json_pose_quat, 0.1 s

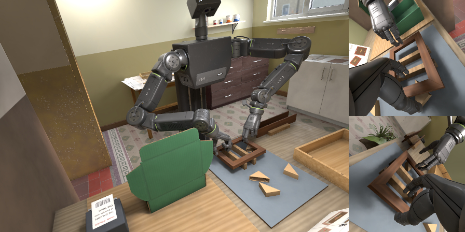R 374 -148 911, 17 -8 -98, 5 100 -7, 44, tips 13 11 104, 20 68 105, 5 67 105, -8 34 55, -18 33 50. L 363 33 913, -4 13 -99, -32 94 14, 64, tips 13 -1 104, 20 -78 105, 5 -77 105, -8 -34 55, -18 -33 50. Base. Camera 909 -593 1442, -83 36 -43, 46 88 -13
{"right": {"position": [0.374, -0.148, 0.911], "rotation": [0.087, 0.021, 0.995, -0.039], "gripper": 0.044, "thumb": [0.013, 0.011, 0.104], "index": [0.020, 0.068, 0.105], "middle": [0.005, 0.067, 0.105], "ring": [-0.008, 0.034, 0.055], "little": [-0.018, 0.033, 0.050]}, "left": {"position": [0.363, 0.033, 0.913], "rotation": [0.010, 0.161, -0.985, -0.067], "gripper": 0.064, "thumb": [0.013, -0.001, 0.104], "index": [0.020, -0.078, 0.105], "middle": [0.005, -0.077, 0.105], "ring": [-0.008, -0.034, 0.055], "little": [-0.018, -0.033, 0.050]}, "base": [0.000, 0.000, 0.000]}

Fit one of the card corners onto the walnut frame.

{"right": {"position": [0.377, -0.141, 0.909], "rotation": [0.070, -0.002, 0.994, -0.086], "middle": [0.005, 0.068, 0.105], "ring": [-0.009, 0.033, 0.055], "little": [-0.018, 0.033, 0.049]}, "left": {"middle": [0.005, -0.078, 0.105]}}
